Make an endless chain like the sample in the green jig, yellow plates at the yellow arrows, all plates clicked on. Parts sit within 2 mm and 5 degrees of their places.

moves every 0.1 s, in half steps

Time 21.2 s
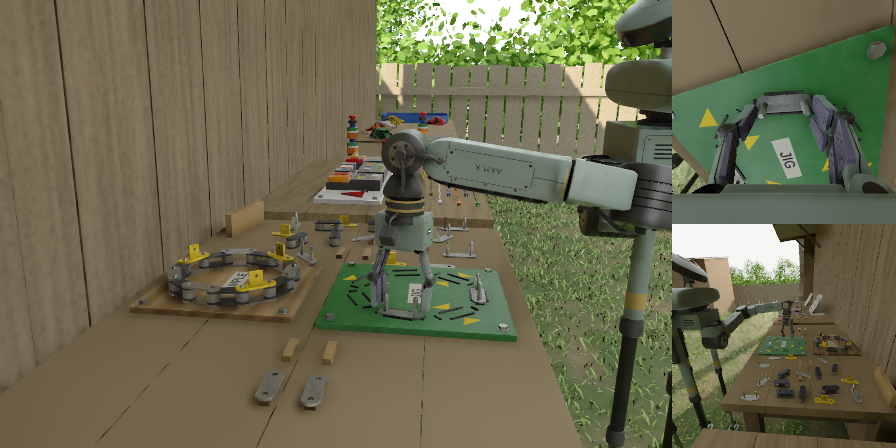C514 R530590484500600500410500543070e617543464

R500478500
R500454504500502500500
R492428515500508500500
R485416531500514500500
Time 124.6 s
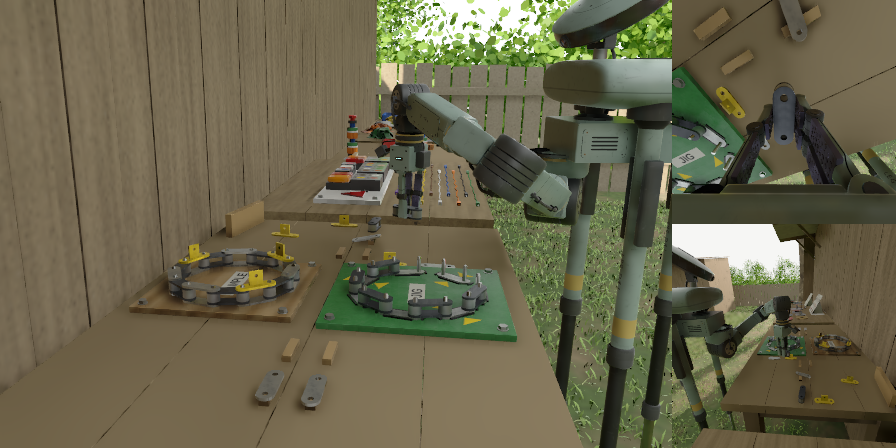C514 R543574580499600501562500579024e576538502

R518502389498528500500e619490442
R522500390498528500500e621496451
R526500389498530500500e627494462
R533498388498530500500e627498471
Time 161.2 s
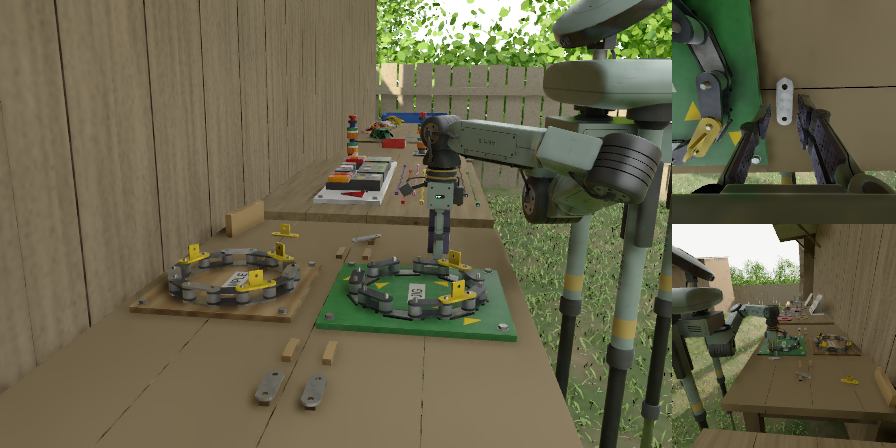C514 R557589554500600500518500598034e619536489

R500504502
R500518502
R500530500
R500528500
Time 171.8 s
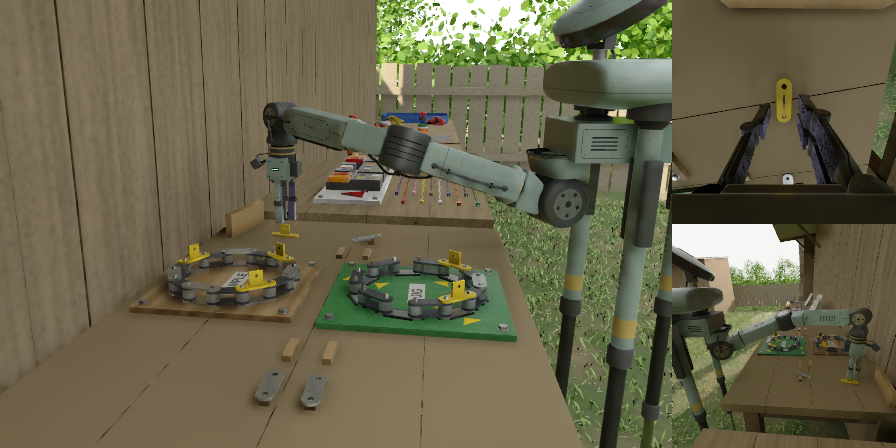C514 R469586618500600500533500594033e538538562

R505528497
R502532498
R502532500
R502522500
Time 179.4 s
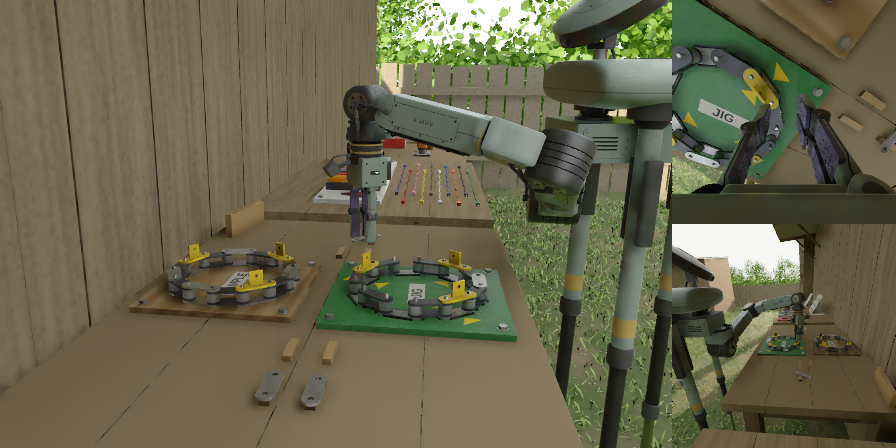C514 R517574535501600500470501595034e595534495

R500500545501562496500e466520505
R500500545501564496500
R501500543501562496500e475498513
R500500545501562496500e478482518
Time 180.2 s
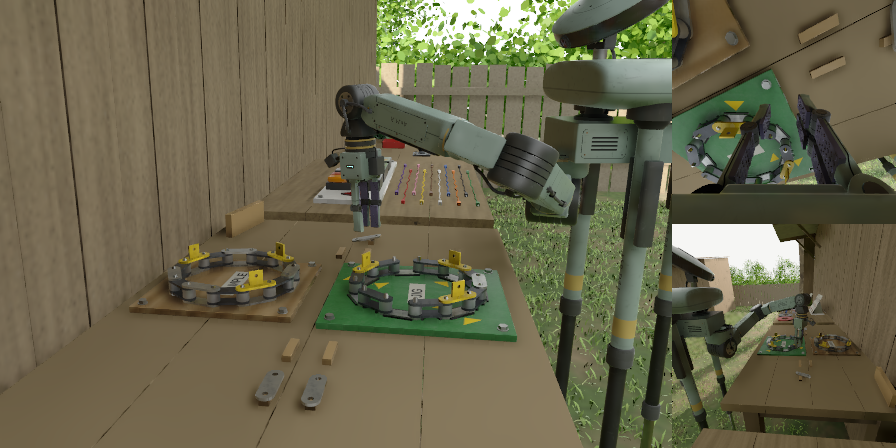C514 R517574554507600498561497580034e581537500

R500500545505562495500e479484520
R501500543505562495500
R500500545505564495500
R500500545505564495500e469498522
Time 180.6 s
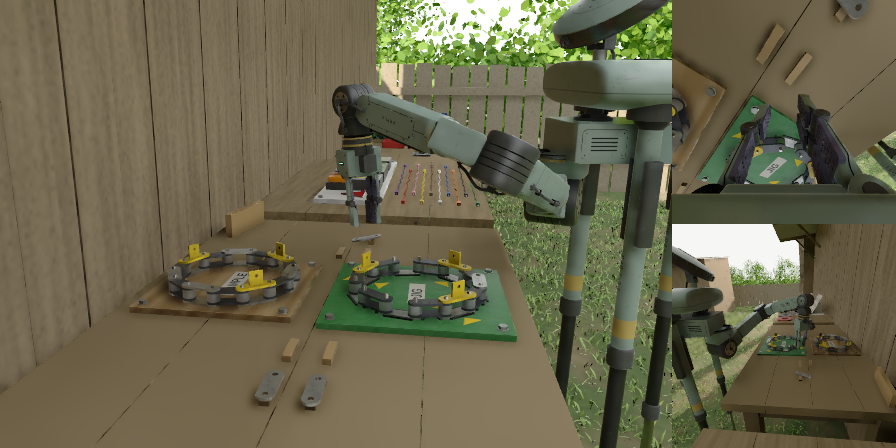C514 R517574564510600498590492542034e575536504

R501500543505560495500e477486522
R501500543507560495500e473498523
R500500545507562495500e466508523
R500500545508564493500e474492527
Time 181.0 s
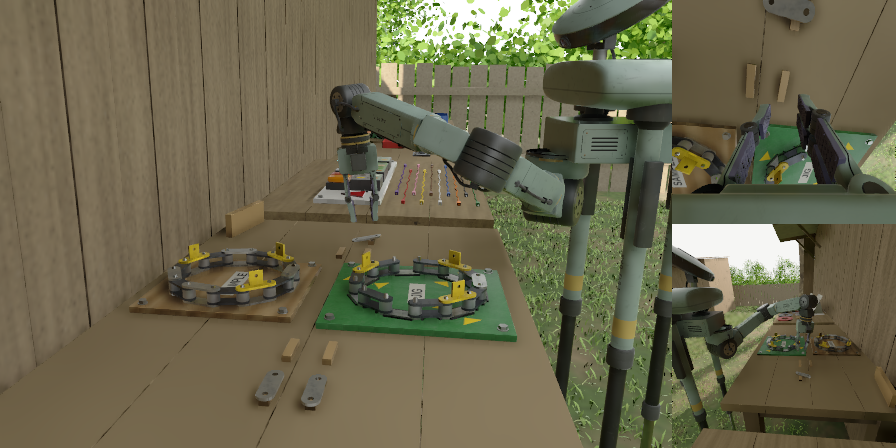C514 R517574574512599497599488497034e569536509

R500500545508562493500e474492527
R500500545508562493500e467506528
R500502545510562494500e465514527
R500500545510564494500e475494529
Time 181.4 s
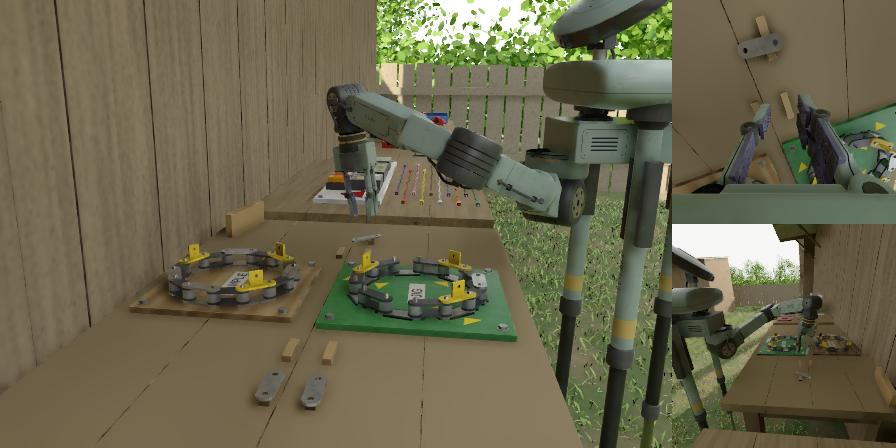C514 R517574584516599497586485451034e562536515

R501500543509562496500e478494528
R500500545509562496500e469510530
R500502545510562494500e473506531
R501504543512560492500e479494532
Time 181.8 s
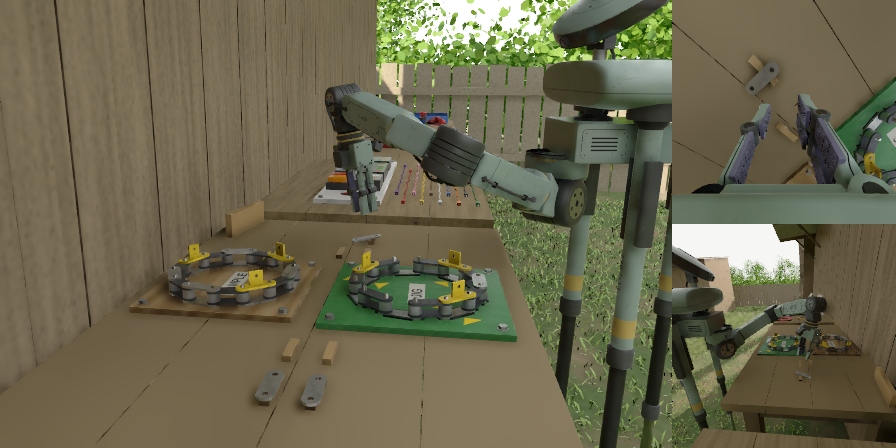C514 R517574594518598496553486416034e556536522

R501508541512560492500e475506529
R501516541511560494500e475508529
R500526537511560494500e480506526
R500530529511562494500e481514520
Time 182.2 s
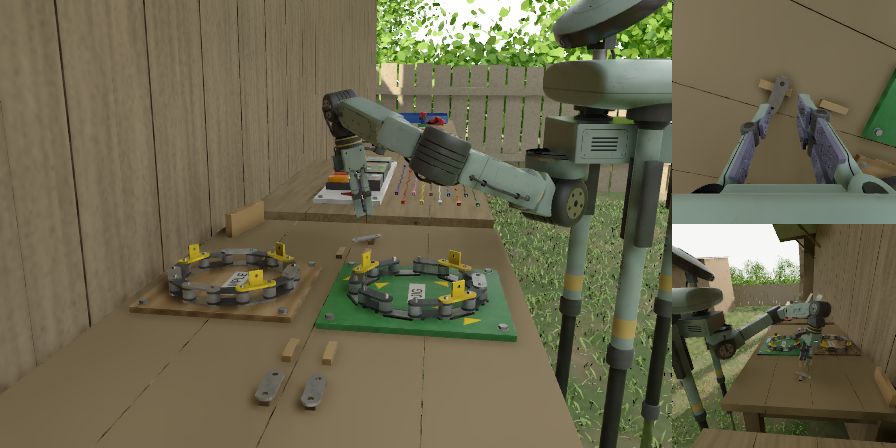C514 R518578602521598495510493401034e551536529

R500536518514562493500e489510512
R500538510514554493500e493514503
R503534505509534496500
R504526501502512500500
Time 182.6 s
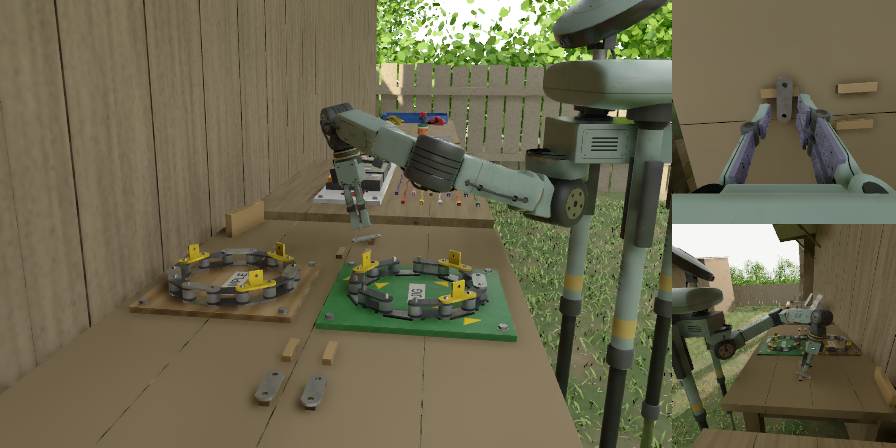C514 R518586604523597495477500403034e549540530

R504516499
R502510498500500500500
hold
R500502500
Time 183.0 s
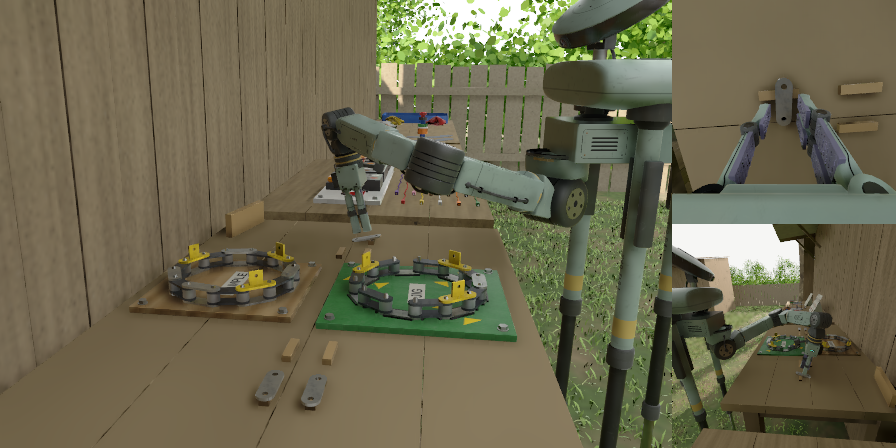C514 R518588604523597495477500403034e549541529

hold
hold
R504514499
R507528497
R507530497502500502500
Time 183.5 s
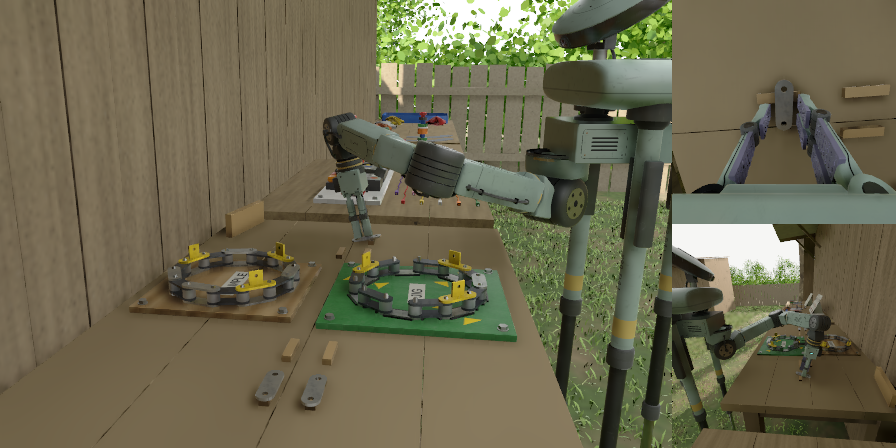C514 R519592604523597495477500403034e549543529

R504522499
R502510498
hold
R502502500
hold
R500502500498502500481
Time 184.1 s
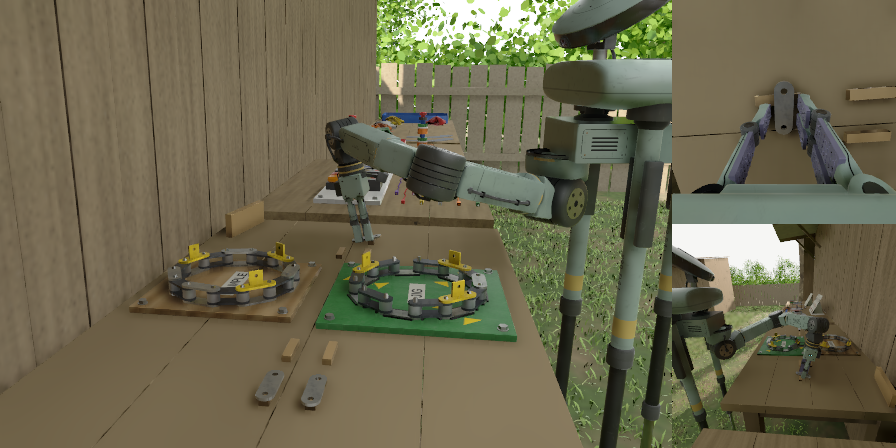C514 R520594603522597496477501403034e549544527

hold
hold
R500502498500500500500
hold
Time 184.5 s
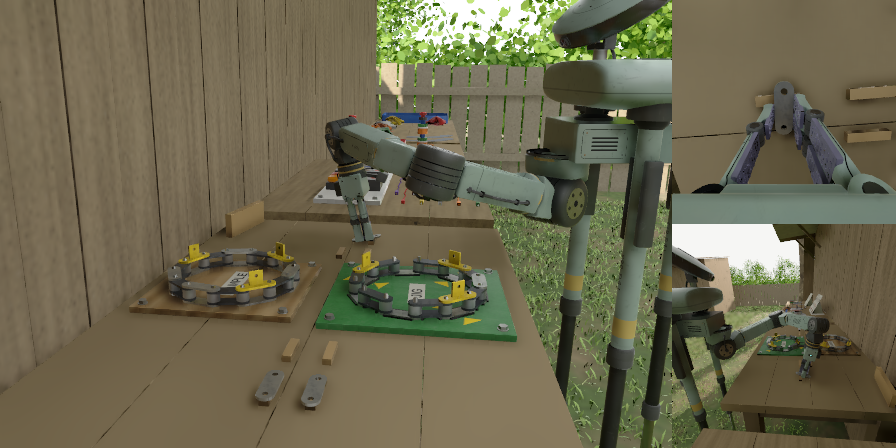C514 R520594604522597495476500403024e549544528

hold
hold
hold
hold
hold
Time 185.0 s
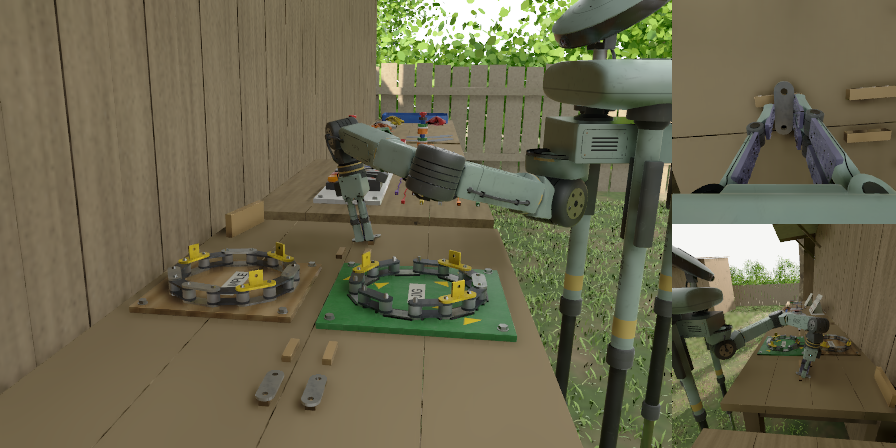C514 R520594603522597495476500403023e549544528

R500484498
R501462496500498502500
R505436485499494504500
R510422465501490506500
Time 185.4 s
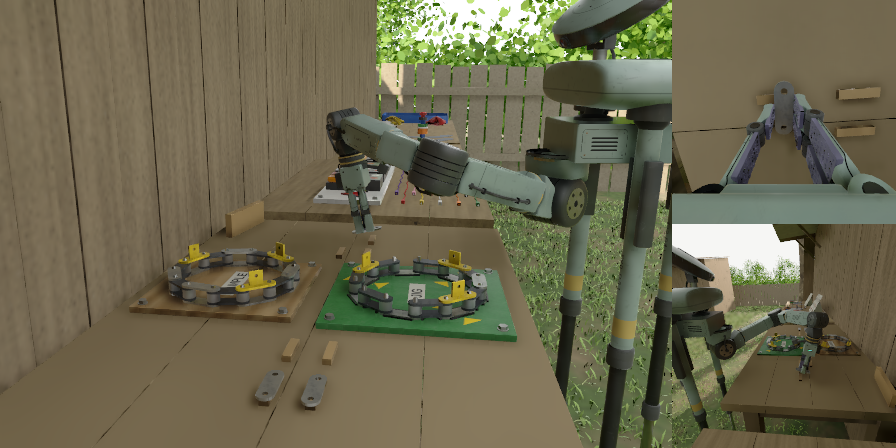C514 R520586602521598495478500402023e551540527

R516432438500488508500
R523450413500488508500e566474433
R526474399500488508500e576490423
R527490393498488508500e583504420
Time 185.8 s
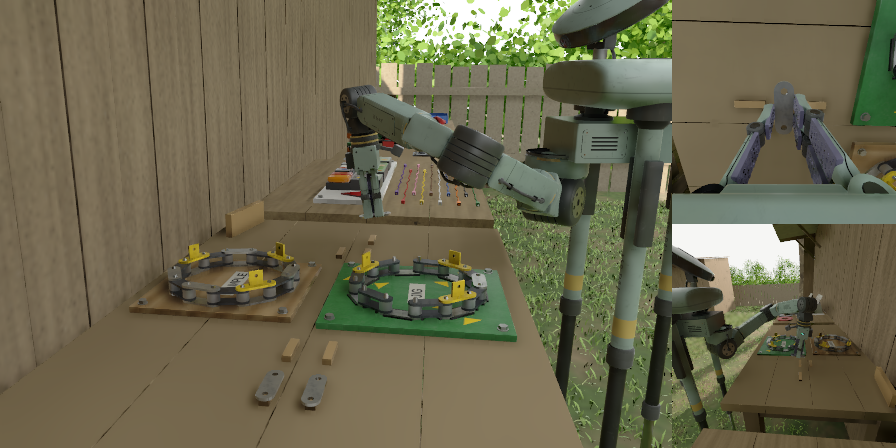C514 R525575585514599498488499401023e565535513

R527498393498488508500e588508425
R527500395500488508500e602488436
R527500395500490508500e607490442
R527500393500488508500e601508448
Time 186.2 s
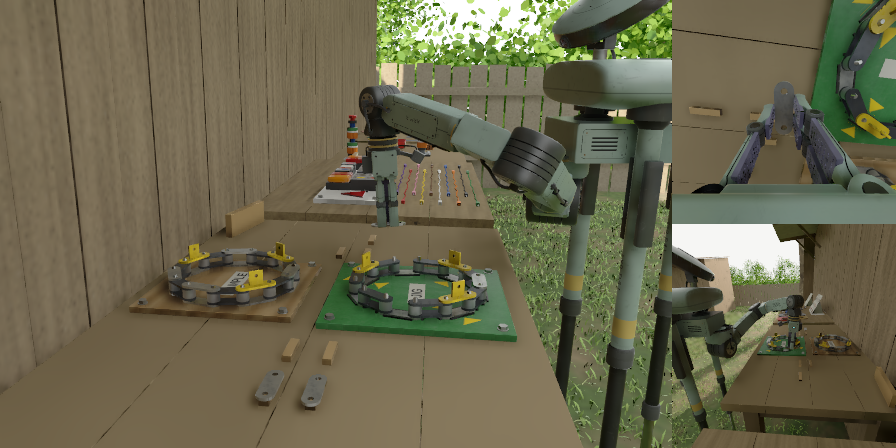C514 R531574562507600499496499400023e586535498

R527502393500488508500e598518456
R527504395500488508500e610500467
R523510415501490506500e591496479
R517516440499492504500
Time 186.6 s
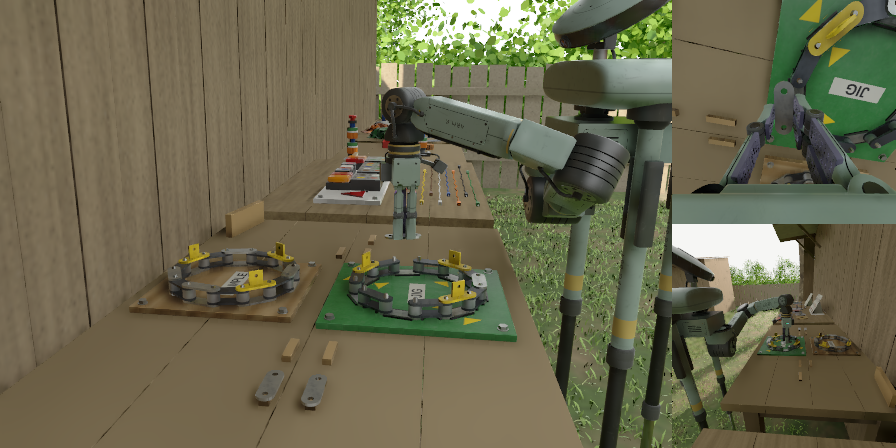C514 R537576540501600500505500400023e608537490

R507522467500496502500
R502522490
R500516500
R500510502
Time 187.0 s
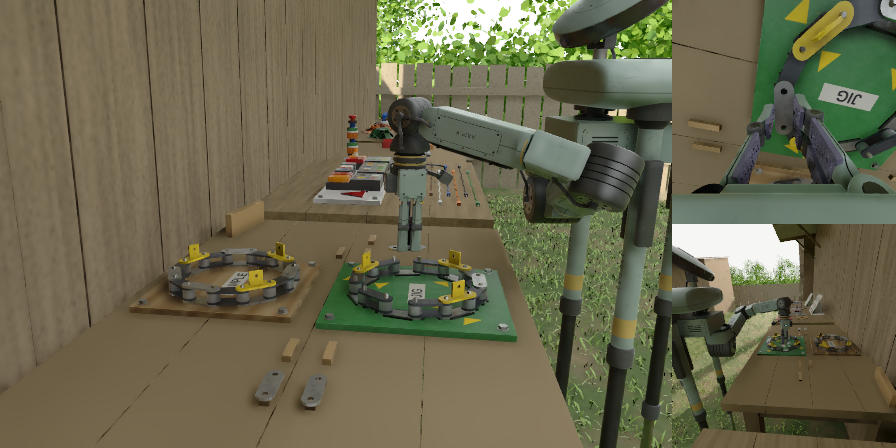C514 R538580536500600500507500400023e612540489

R500506500
hold
hold
hold
R498506500
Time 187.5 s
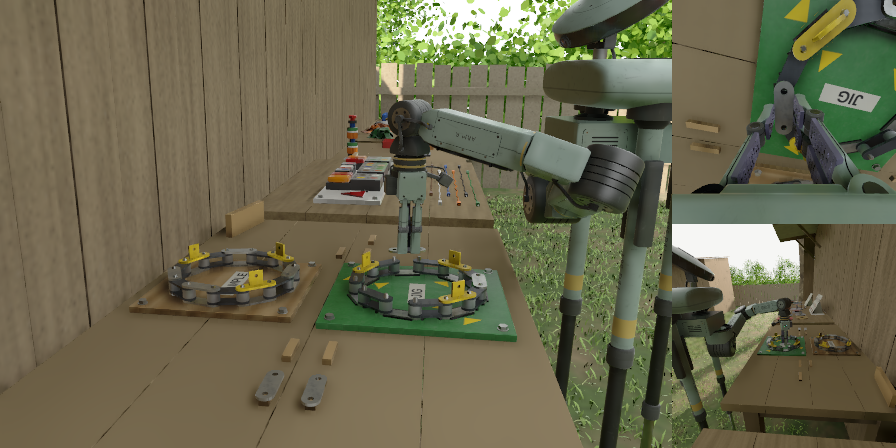C514 R538581536500600500507500400023e612540489

R498510500
R500512500
R500512500
R500512500
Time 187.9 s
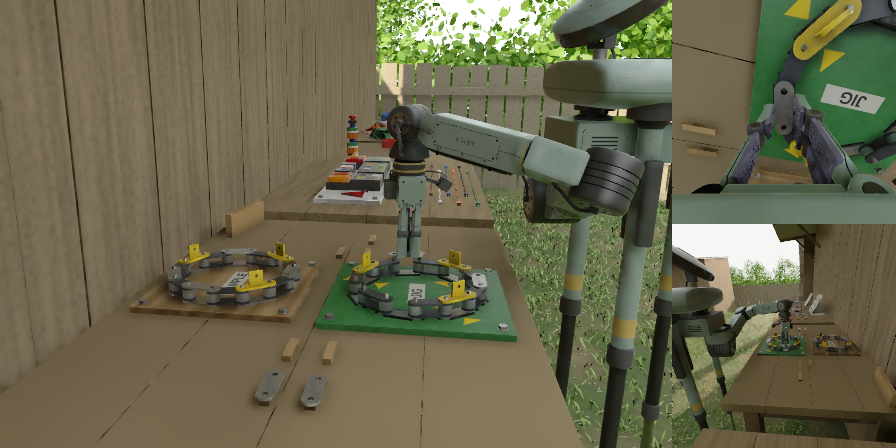C514 R538583536500600500507500400023e612542488

R500510500
R500508500
R500508500
R500512500
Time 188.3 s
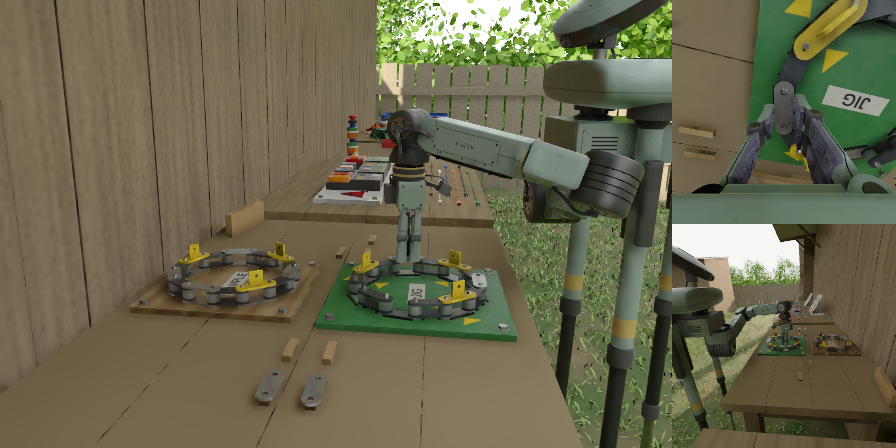C514 R538585536500600500507500400023e612543488

R500516500
R500520500
R500524500
R500524500
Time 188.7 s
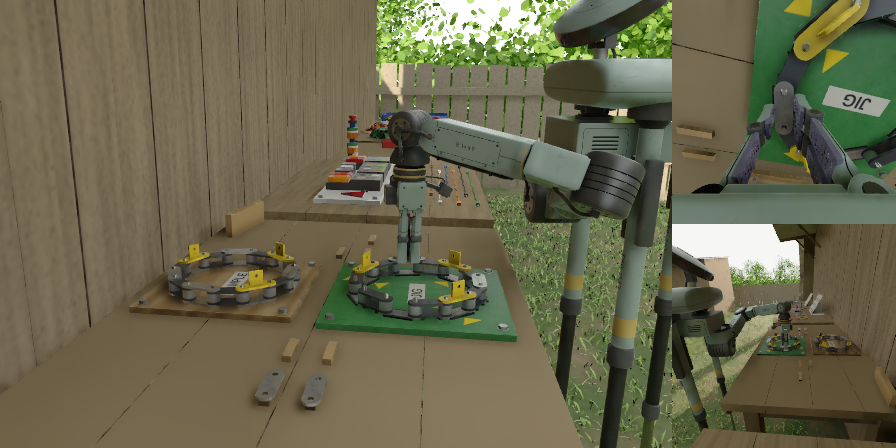C514 R538586536499600500507500400023e612543488

hold
hold
R500512500
R500502500500500498511
R500500500
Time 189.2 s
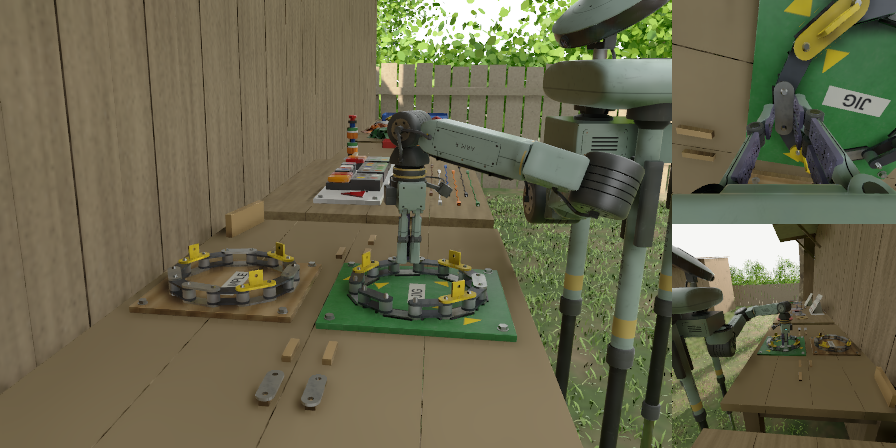C514 R538586536500600500507500400025e612543488

hold
hold
hold
hold
R497482493500492500500
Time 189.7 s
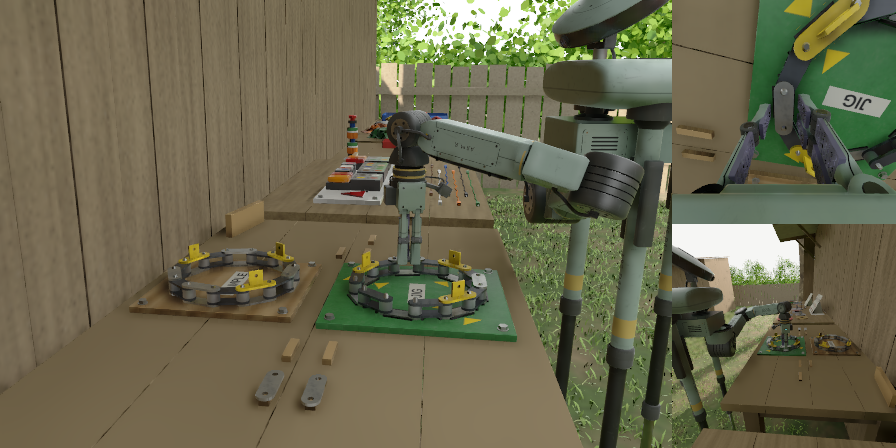C514 R538586536500600500507500400034e612543488

R492466480500480500500
R485466448500468500500
R475476417500456500500e520482504
R469488397500450500500e518486504
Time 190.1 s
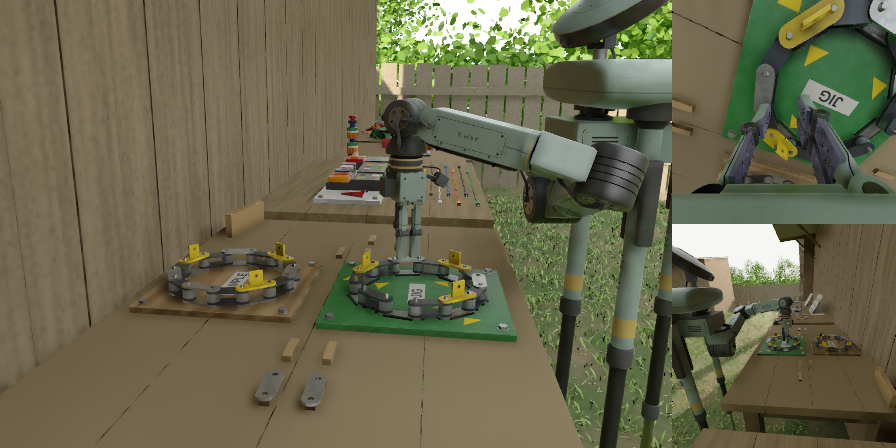C514 R534579525500600500530500404034e614539489

R468498393500448500500e510492502
R468500386498446502500
R466500386498444502500
R465500388498446502500
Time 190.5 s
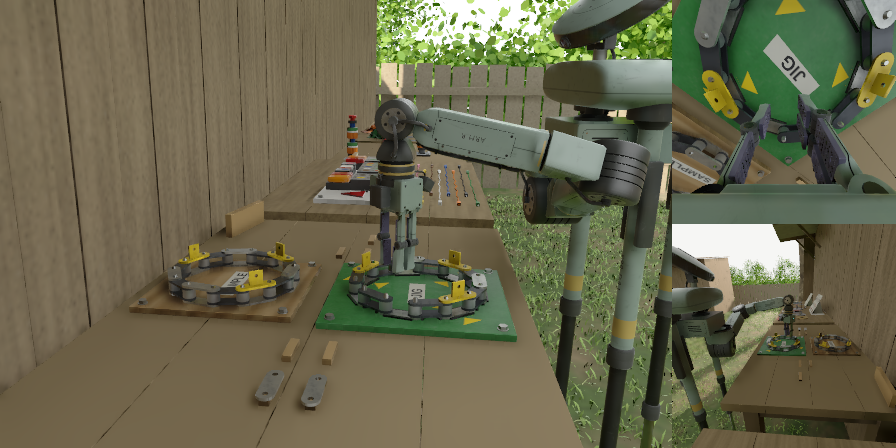C514 R528579501500600501564500423034e615538489

R466502386498444500500
R468502386498446500500
R467502390498446502500
R467502390498446502500
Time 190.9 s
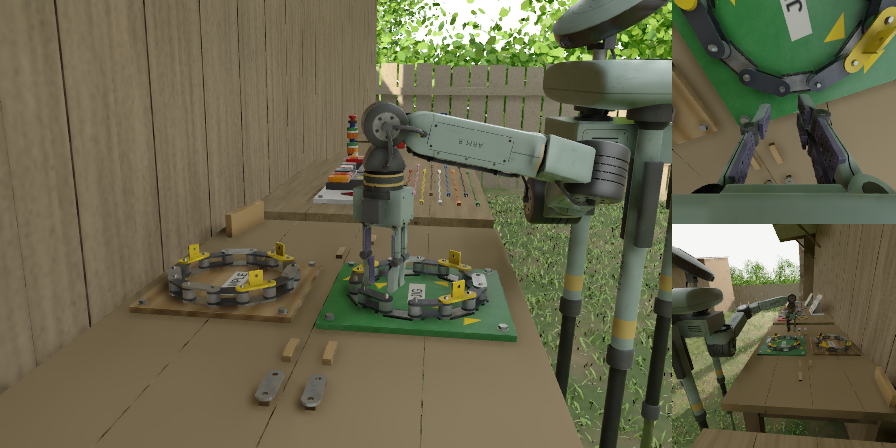C514 R521579477501600501590500456034e607538490

R467502390498446502500
R468504401498452502500
R473506416498460502500
R481512438496470501500
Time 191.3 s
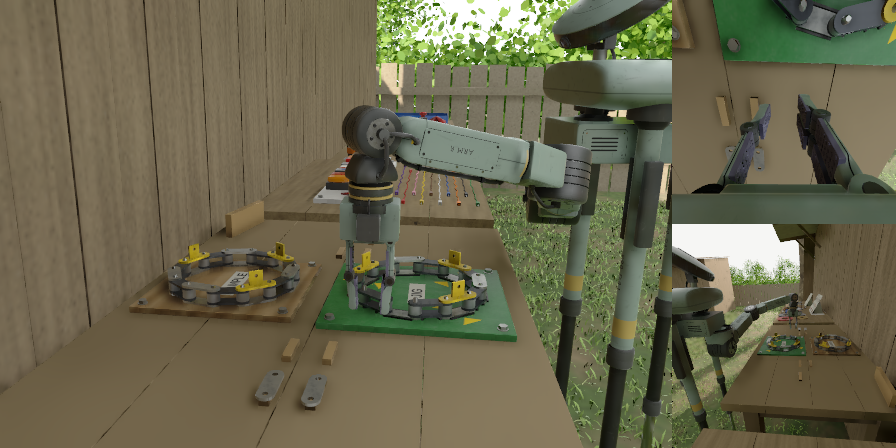C514 R514579455500600501600500490034e593540494

R488516463496480499500
R492510482498490500500
hold
hold
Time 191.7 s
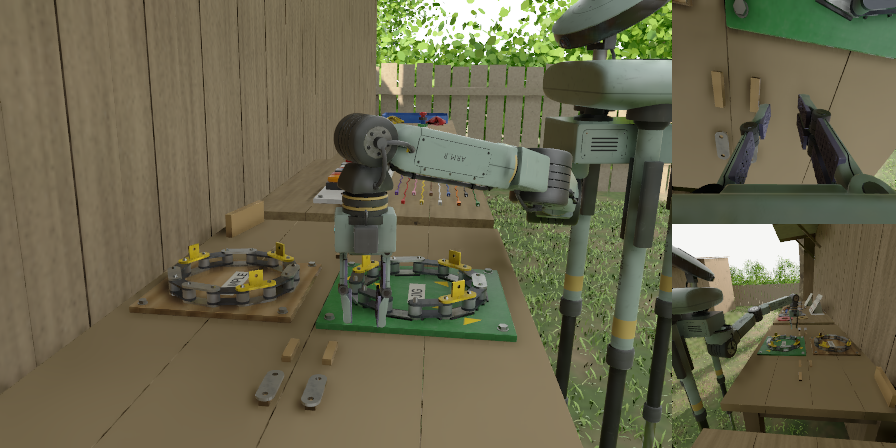C514 R513581450500600501600500500034e588541495

hold
hold
B501503499
B502509496
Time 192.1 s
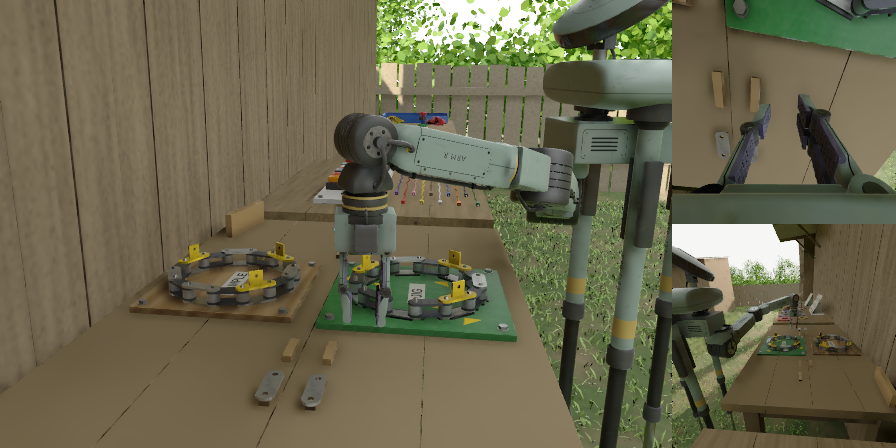C514 R512581450500600500600500500034e588541495

B503516494
B504522492
B505526490
B506531487
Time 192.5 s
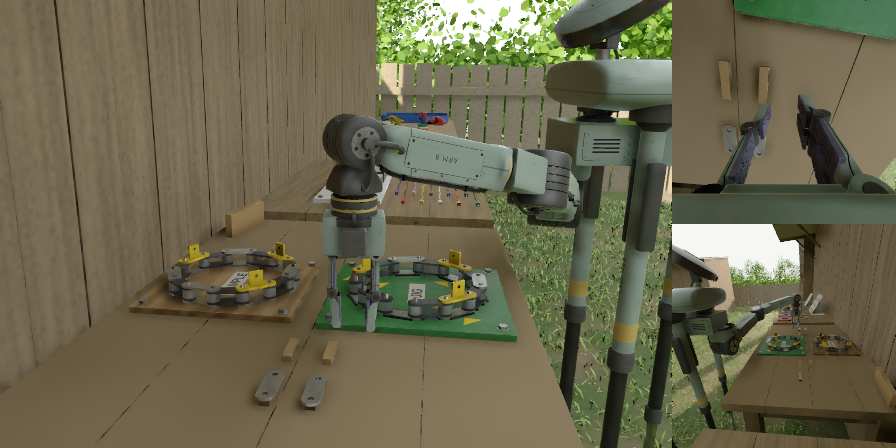C514 R508581445500600500600500497034e584541488

B507535486
B508539484
R500502498500498500500 B509540484
B509540484
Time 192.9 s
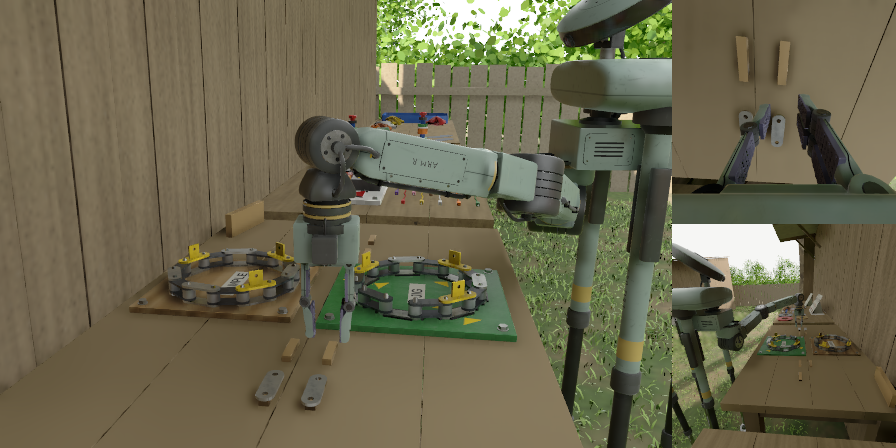C514 R499581437500600500600500493034e577541476

B508540484
B508539484
B508537485
B507534487
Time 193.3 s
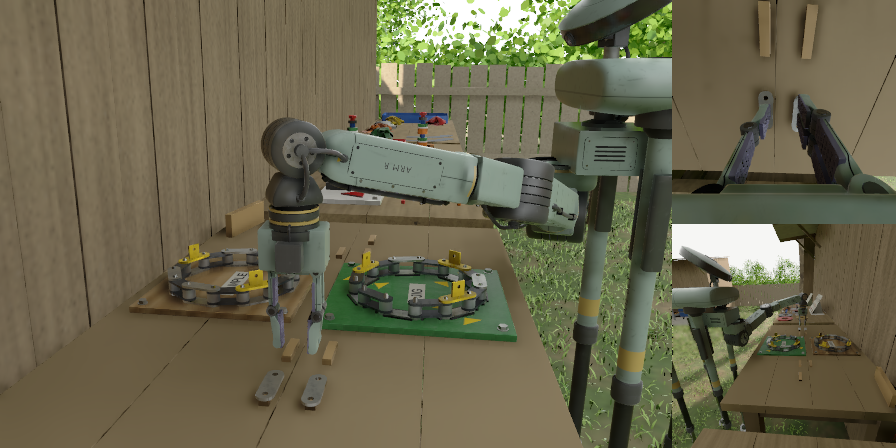C514 R488581429500600500599500489034e569541464

B506530488
B505525490
R500500502 B504520492
B503514494
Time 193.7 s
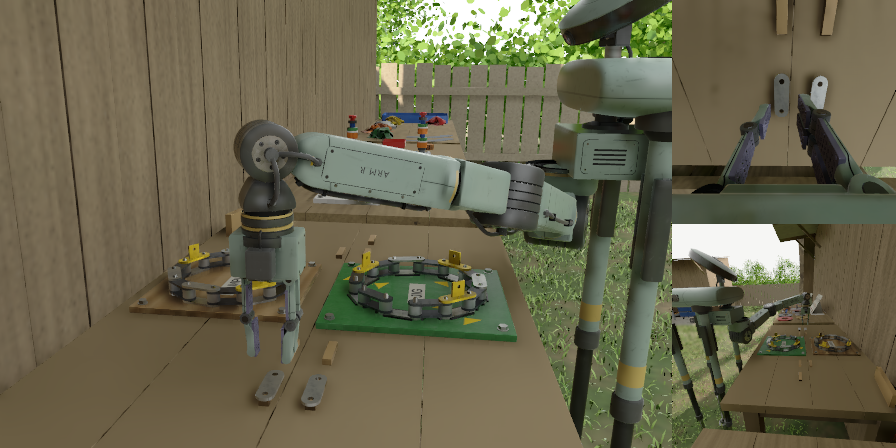C514 R481582423500600500599500485034e563541456

B501508496
hold
hold
hold
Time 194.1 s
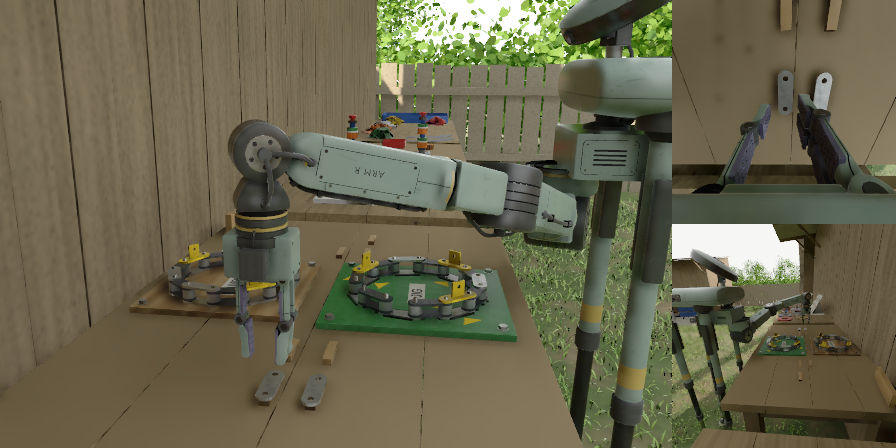C514 R480581423500600500599500485034e562541455

hold
hold
hold
R504508506
R505518512
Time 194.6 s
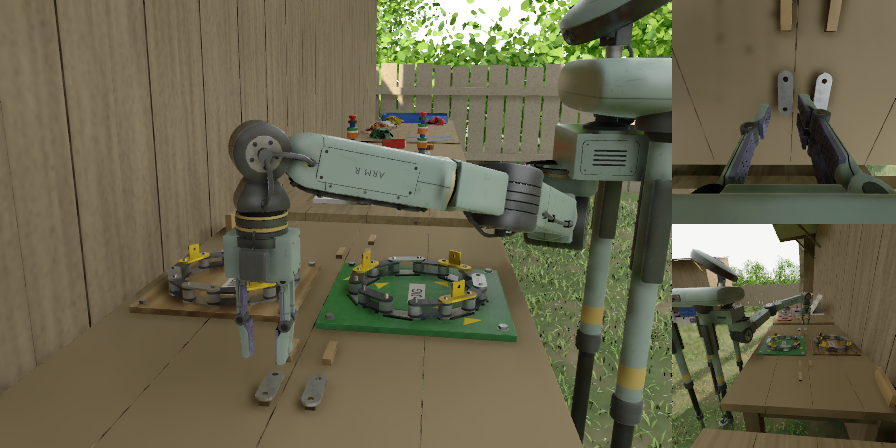C514 R481582423500600500599500485034e563541454

R506532508
R502542502
R500544500
R500538500
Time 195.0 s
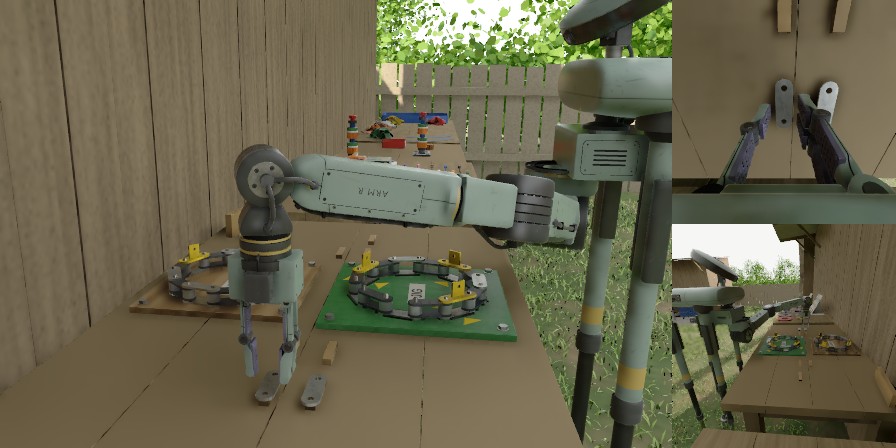C514 R481590424500600500599500485034e566545451

R500524500
R500512500
R500504500
hold
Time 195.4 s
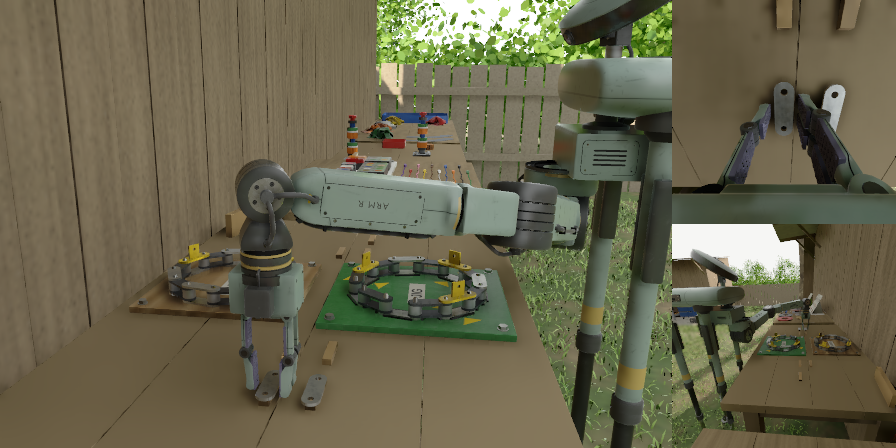C514 R481594424500600500599500485034e566546451

hold
R498500500500500500481
hold
R500500500
hold
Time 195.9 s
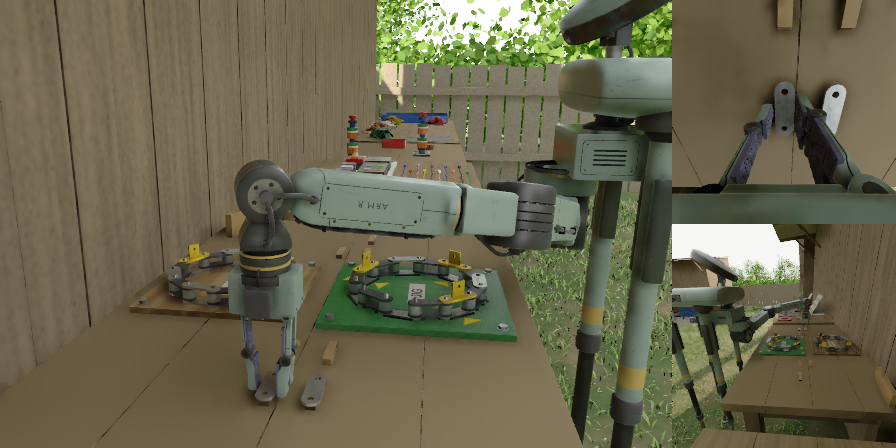C514 R481594424500600500599500485024e566546451

hold
hold
hold
hold
